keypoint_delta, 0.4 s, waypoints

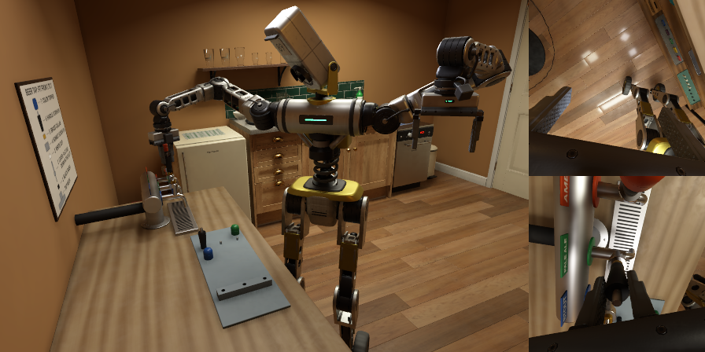R -414 374 1286, 0 100 0, 72 0 69, 26. L 416 218 765, 0 100 0, -91 0 41, 110. Base. Camera 641, -2 34 94, 100 5 0

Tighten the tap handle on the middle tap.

R499500500515500534488500462 L500500500 B500500500
